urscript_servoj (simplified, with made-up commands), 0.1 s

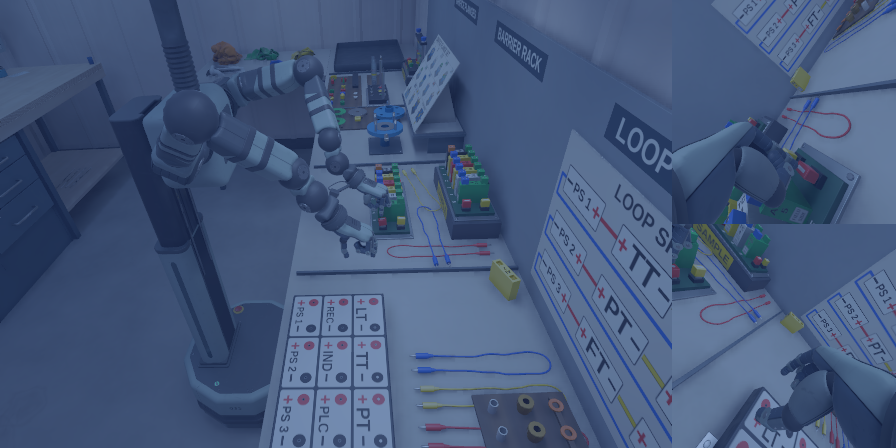R joints 148 41 5 119 19 12 -34, 495 -322 148, 0 0 -100, 100 -1 0, 34, tips 13 7 104, 13 71 105, 5 37 62, -8 33 56. L joints 108 -3 43 93 29 35 -14, 563 -52 76, 24 -9 -97, -92 29 -26, 0, tips 18 -37 68, 15 -38 104, 5 -37 62, -8 -34 55. Torso joints 787. Base. Camera 505 -1076 796, -7 80 -59, 100 3 -7
right: servoj([2.5834, 0.7215, 0.0786, 2.0766, 0.3266, 0.2151, -0.5908])
right: rq_move(148)
right: set_thumb([0.013, 0.007, 0.104])
right: set_index([0.013, 0.071, 0.105])
right: set_middle([0.005, 0.037, 0.062])
right: set_ring([-0.008, 0.033, 0.056])
left: servoj([1.8927, -0.0574, 0.7558, 1.6247, 0.5113, 0.6032, -0.2410])
left: rq_move(255)
left: set_thumb([0.018, -0.037, 0.068])
left: set_index([0.015, -0.038, 0.104])
left: set_middle([0.005, -0.037, 0.062])
left: set_ring([-0.008, -0.034, 0.055])
set_torso([0.787])
set_base([0.000, 0.000, 0.0000])

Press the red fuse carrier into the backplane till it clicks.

right: set_ring([-0.008, 0.034, 0.055])
left: servoj([1.8689, -0.0728, 0.7471, 1.5949, 0.5162, 0.6029, -0.2403])
left: set_thumb([0.019, -0.038, 0.068])
left: set_index([0.015, -0.039, 0.105])
set_base([0.000, 0.000, 0.0003])
